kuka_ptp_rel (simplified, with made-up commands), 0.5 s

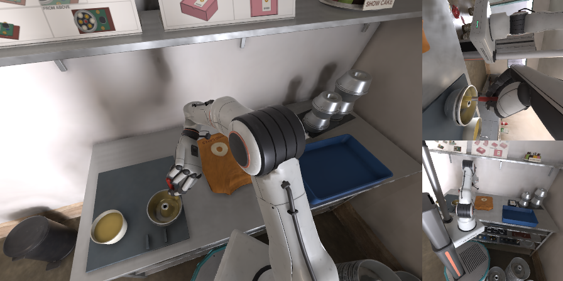R joints -51 38 90 -93 -136 27, 198 440 1040, -66 36 -66, -58 -80 15, 7, tips 20 51 176, 33 78 178, 9 80 179, -14 61 79, -32 60 72. Torso joints 583. Base. Head 26 50. Camera 10 192 1645, 58 28 -77, 44 -90 0

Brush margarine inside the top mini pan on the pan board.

PTP_REL {A1 -1.78, A2 1.31, A3 -2.12, A4 1.31, A5 0.39, A6 1.39}
GRIP(0.0)
SET_thumb({thumb_x 1.0, thumb_y 3.0, thumb_z -1.0})
SET_index({index_x -0.5, index_y -1.8, index_z 0.0})
SET_middle({middle_x 0.4, middle_y -0.9, middle_z -0.9})
